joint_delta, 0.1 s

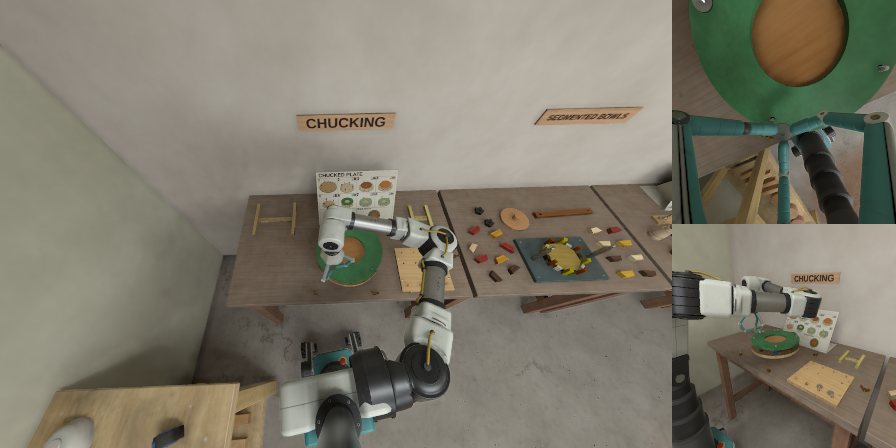R joints 83 36 -75 113 -93 102 51, 416 -60 118, 0 0 -100, -90 -43 0, 19, tips 0 -16 166, 14 7 167, -14 8 167. Torso joints 331. Base. Head -10 58. Camera 90 -18 1007, 52 -9 -85, -17 -98 0

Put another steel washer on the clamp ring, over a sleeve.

R518467478478503483514485t500506497i494495496m507495496 B500500500 E500500
